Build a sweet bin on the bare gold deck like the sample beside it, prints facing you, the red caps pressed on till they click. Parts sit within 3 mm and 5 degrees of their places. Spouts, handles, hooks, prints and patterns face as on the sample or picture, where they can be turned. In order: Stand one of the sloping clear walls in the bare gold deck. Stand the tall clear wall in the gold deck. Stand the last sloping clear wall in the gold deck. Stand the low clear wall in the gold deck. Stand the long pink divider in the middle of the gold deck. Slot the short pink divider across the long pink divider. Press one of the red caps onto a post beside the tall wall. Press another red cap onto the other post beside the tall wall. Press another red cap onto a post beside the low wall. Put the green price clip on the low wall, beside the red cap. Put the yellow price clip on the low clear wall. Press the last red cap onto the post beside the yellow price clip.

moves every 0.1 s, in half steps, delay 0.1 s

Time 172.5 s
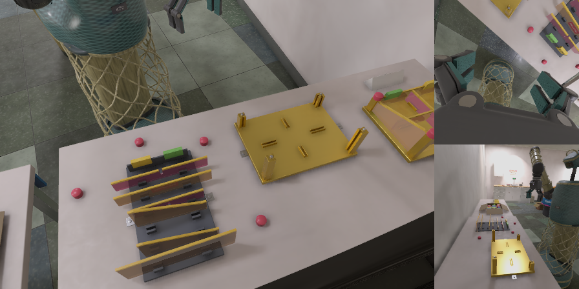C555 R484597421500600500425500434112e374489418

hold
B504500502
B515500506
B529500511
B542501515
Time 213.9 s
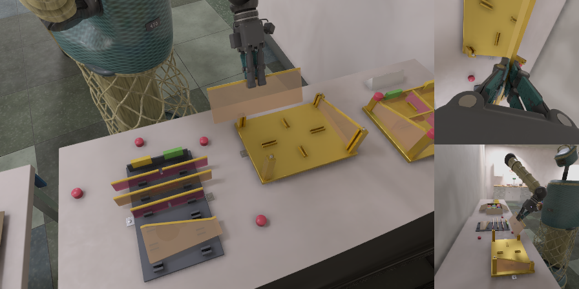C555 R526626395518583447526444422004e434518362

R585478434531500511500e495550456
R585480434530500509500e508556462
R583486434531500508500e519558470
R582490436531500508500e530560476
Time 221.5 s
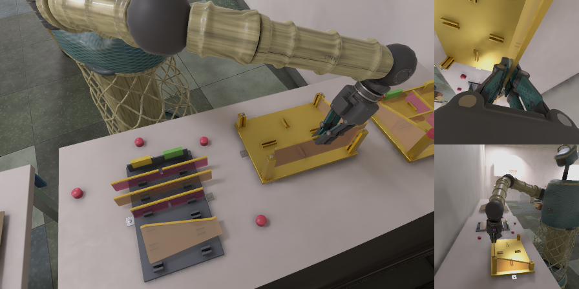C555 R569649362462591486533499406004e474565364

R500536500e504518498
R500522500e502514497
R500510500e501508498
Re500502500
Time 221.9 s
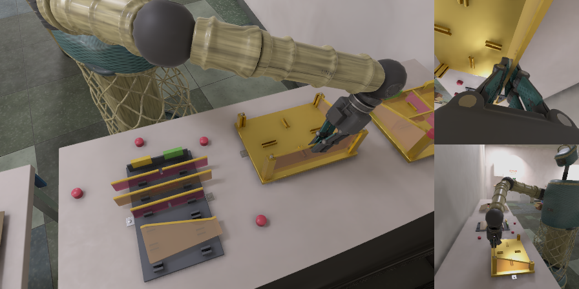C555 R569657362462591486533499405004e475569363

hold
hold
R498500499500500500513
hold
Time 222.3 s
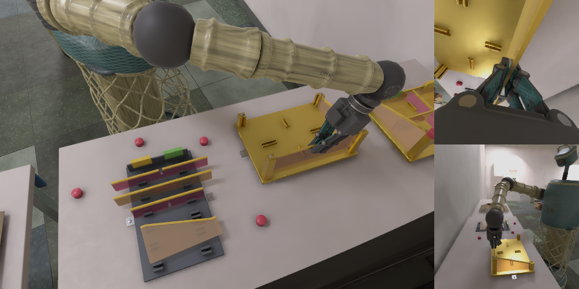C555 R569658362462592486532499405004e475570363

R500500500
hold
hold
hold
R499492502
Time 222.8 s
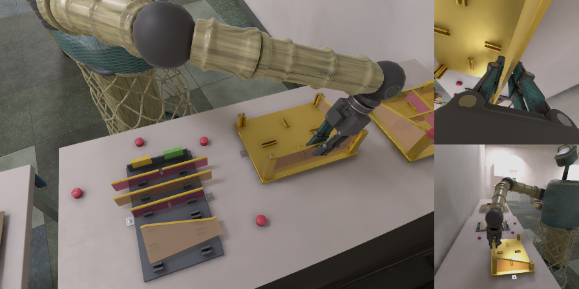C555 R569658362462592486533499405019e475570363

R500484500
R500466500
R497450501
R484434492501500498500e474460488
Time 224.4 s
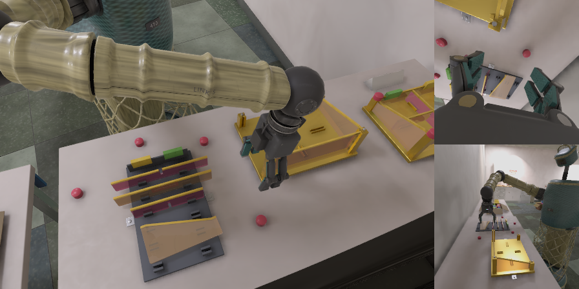C555 R520640333482598492537499407090e413553332

R409522446504498491500e386524474
R409526449506498490500e388530478
R409530449505498492500e389534484
R412536448504498491500e395536490
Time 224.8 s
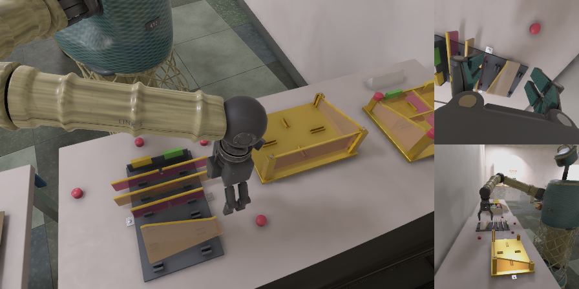C555 R499645321490599495538499407090e388558326

R417542451504498491500e402538494
R425548457503498492500e415544495
R438554463504498493500
R459552476
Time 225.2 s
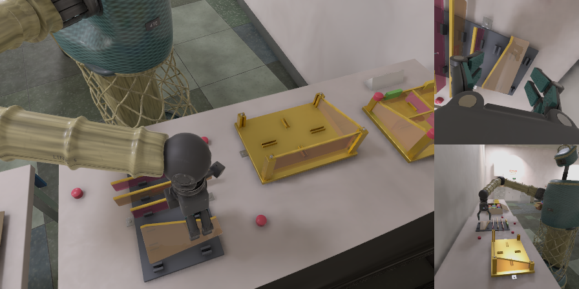C555 R481654310497600498539499408090e366567324

R478544486501500498500
R492528497498500499500
R497514501
hold
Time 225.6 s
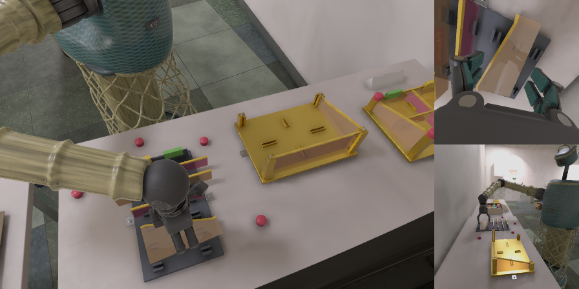C555 R475664306499600500540500408090e360572324

hold
hold
hold
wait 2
R502500501
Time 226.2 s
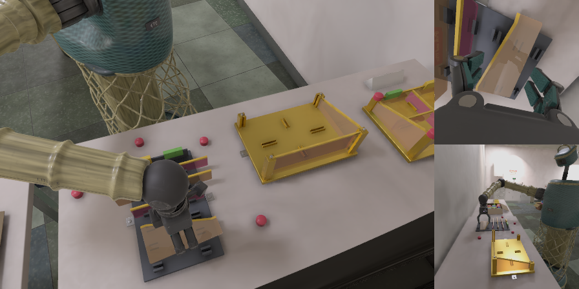C555 R474665306499600499540499408090e360572324

hold
hold
R502498501
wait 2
R500512504
R500524504501500498500
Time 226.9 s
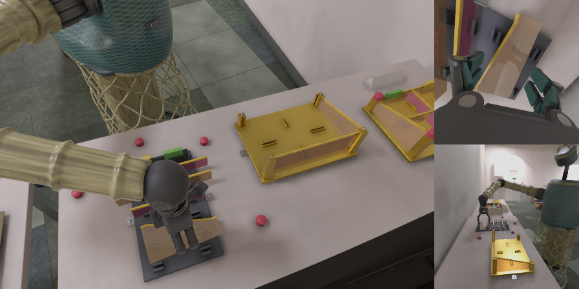C555 R475665306499600499540499408090e361572324

R500528504
R501526503
R501526503e507512497
R502522501e502516497
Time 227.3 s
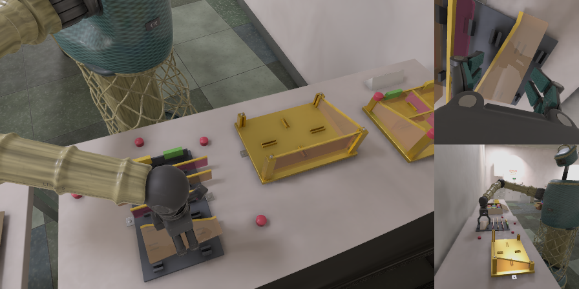C555 R474670307500600500540500408090e361574323

R500512500
hold
hold
R501498503500502500483
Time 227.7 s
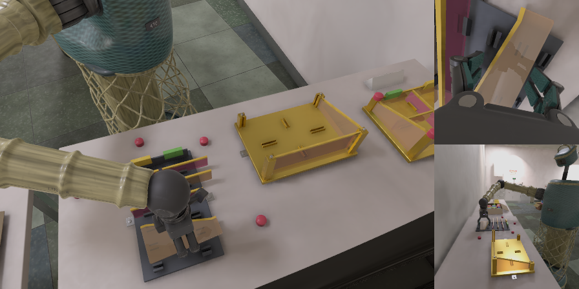C555 R474674306500600500540500408090e362576323

hold
hold
hold
hold
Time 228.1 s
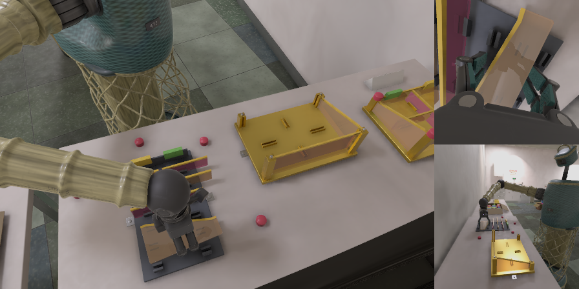C555 R474673307500600500539500408081e361576323

hold
R502492501
R501482503
R502462508
R503442518
R507430538
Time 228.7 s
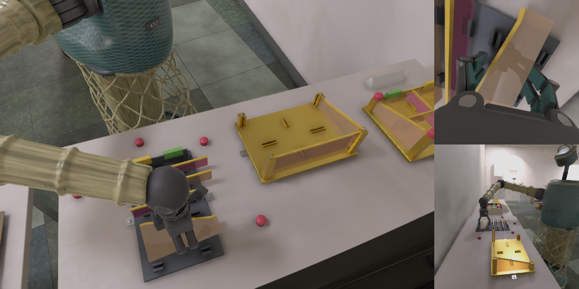C555 R474669307500600500539500408081e361574323

R512430560e498474506
R516440582e504478505
R518450595502502501500e509478504
R518460602e521472504
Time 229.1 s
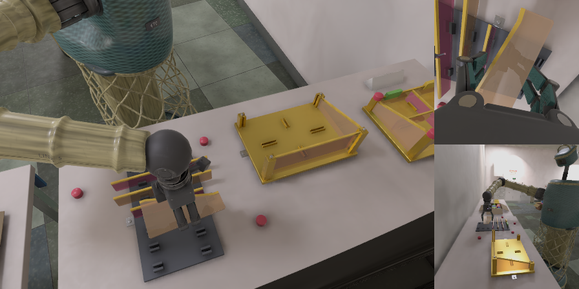C555 R477654322500600499539499408081e360567325

R520468606502502501500e527472503
R520476610e534476503
R520482610502502501500e537474502
R520488610e546474503
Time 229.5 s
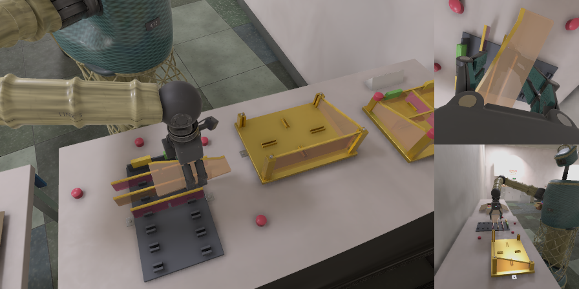C555 R481648342500600499537500407081e365562325

R521494611500502500500e551476502
R521500611500502500500e560478503
R521504611502502501500e566474504
R521510611503502499500e574478507
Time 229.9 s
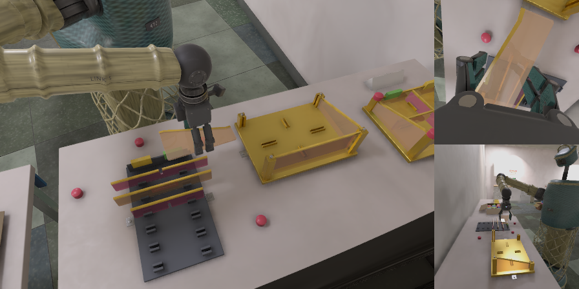C555 R485646366500600499536499407081e376556326

R521514608503502499500e579480510
R521520608e587482513
R521524608502502501500e596492514
R520532606e599496516
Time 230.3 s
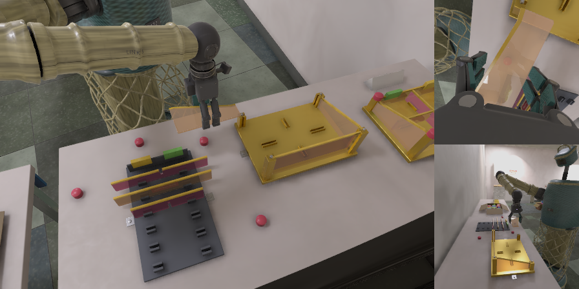C555 R489649390500600500534500406081e394551329

R518542597501502498500e599500520
R516550586501502498500e594510520
R514554571e586518517
R511554553e570524514
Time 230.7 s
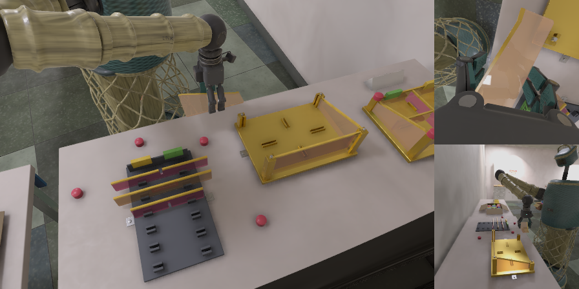C555 R493658411499600499533499405081e416551333

R507550533e550526508
R503542518e531526503
R502530508
R501518503
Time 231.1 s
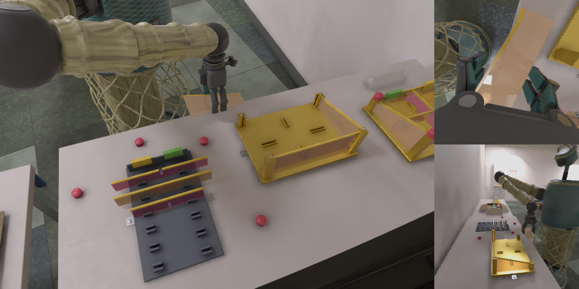C555 R495669419499600500533500406081e428556335

R502508501
hold
hold
R499500502
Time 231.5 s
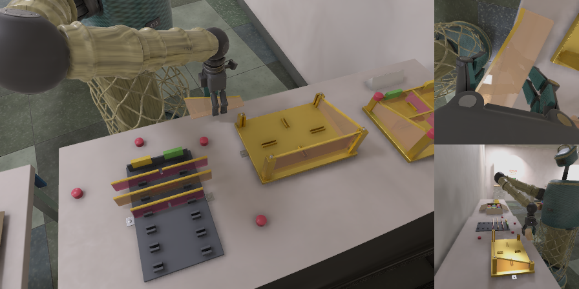C555 R495671419500600500533500405081e429558335

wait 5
R500500500
hold
hold
R500508500500502500500
R500518500
R500522500
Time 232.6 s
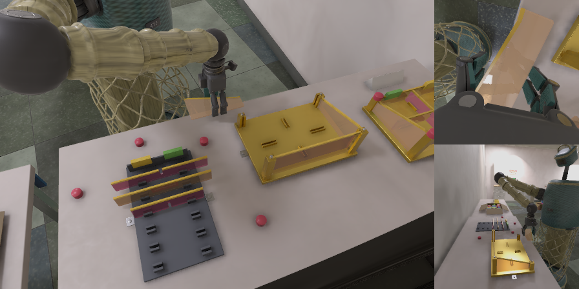C555 R495673419500600500532500405081e429558335

R502520501
R502518501e507518497
R500516500
R500510500
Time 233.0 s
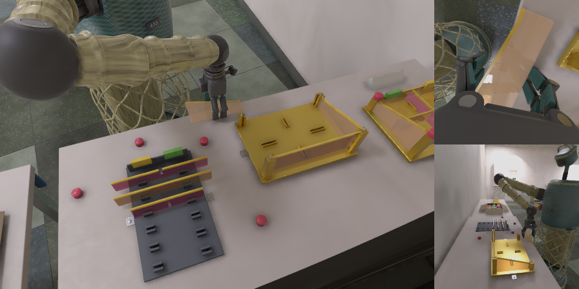C555 R495677419500600500532500405081e431561335

hold
hold
hold
R500500500
R500502500
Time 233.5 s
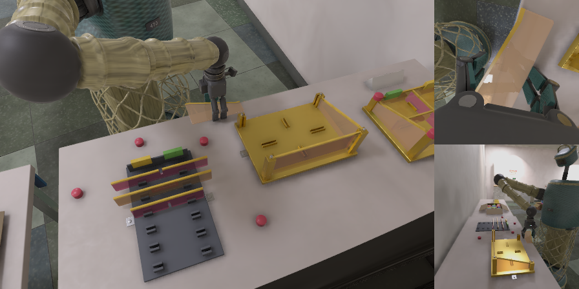C555 R495678419500600500532500405081e432562335

hold
R499502502
R499504502
R500504500
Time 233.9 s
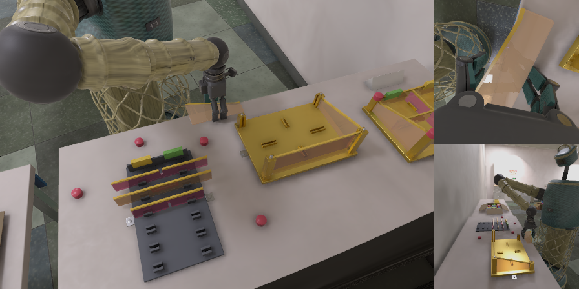C555 R495679419500600500532500405081e432562335

R500498500
hold
hold
hold
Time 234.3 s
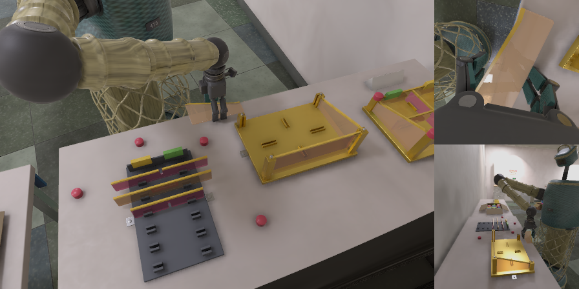C555 R495679419500600500532500405081e432562335

hold
hold
hold
R500500500500500500510
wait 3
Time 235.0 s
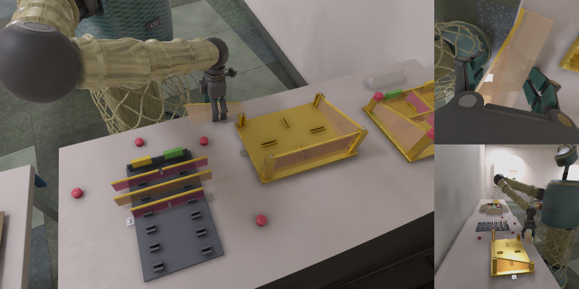C555 R495679419500600500532500405091e432562335

hold
R501502503492500497500
R501502503484500495500
R500498504480500494500
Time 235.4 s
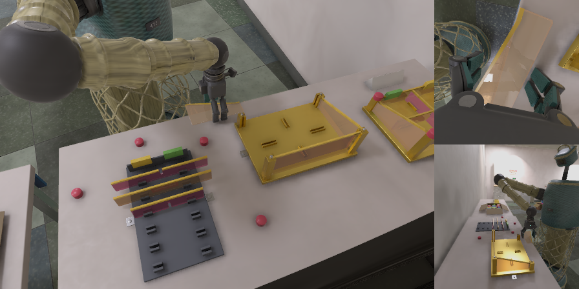C555 R495679419501600498532498405092e433562336

R501496503478500493497
R499496502475500491500e548476536
R498498503472500492496
R498498506470500491500
